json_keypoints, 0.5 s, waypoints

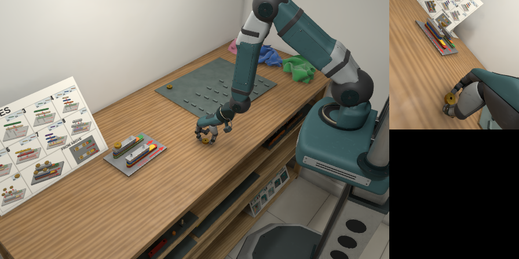R 498 46 16, 0 0 -100, 100 7 0, 17, tips 15 24 124, 15 69 125, 6 43 74. Base. Camera 62 982 924, 36 -68 -64, -87 -48 3
{"arm": {"points": [497.9, 46.3, 136.4, 479.8, 44.8, 16.3, 516.3, 47.4, 16.4], "thumb": [15.4, 24.5, 124.1], "index": [15.4, 68.7, 125.4], "middle": [6.1, 43.3, 73.9]}, "base": [0.0, 0.0, 0.000]}

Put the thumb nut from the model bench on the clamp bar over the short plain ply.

{"arm": {"points": [498.0, 46.2, 136.4, 488.1, 45.4, 16.4, 508.1, 46.8, 16.4], "thumb": [15.4, 30.7, 123.3], "index": [15.4, 59.1, 123.9], "middle": [6.0, 43.7, 73.6]}}
